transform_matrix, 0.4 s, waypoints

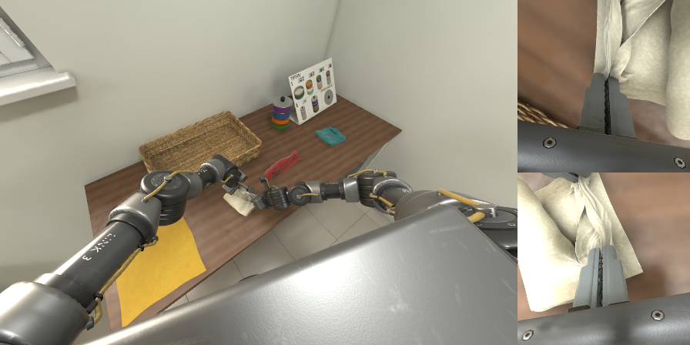R 508 -135 28, 54 32 -78, 41 -91 -9, 2. L 597 -82 26, 31 -18 -93, -42 86 -30, 2. Base. Camera 119 -25 786, 56 -19 -81, -32 -95 0
right matrix: 0.734 0.407 0.543 0.508 0.266 -0.909 0.322 -0.135 0.625 -0.092 -0.776 0.028; gripper: 0.002
left matrix: -0.853 -0.420 0.309 0.597 -0.486 0.856 -0.176 -0.082 -0.191 -0.300 -0.935 0.026; gripper: 0.002
base: 0.000 0.000 0.000

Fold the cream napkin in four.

right matrix: 0.735 0.406 0.542 0.507 0.267 -0.909 0.319 -0.134 0.623 -0.090 -0.777 0.030; gripper: 0.003
left matrix: -0.852 -0.419 0.313 0.597 -0.485 0.857 -0.173 -0.079 -0.196 -0.299 -0.934 0.028; gripper: 0.003
